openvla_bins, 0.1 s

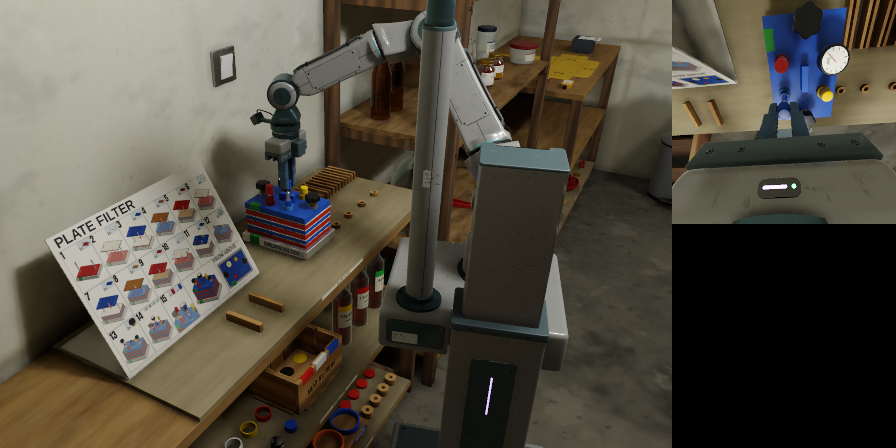R -118 -102 1502, 0 88 47, 49 -41 77, 17. Base. Camera 833, 0 -88 -48

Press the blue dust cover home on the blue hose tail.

128 130 129 128 128 128 0 128 128 128
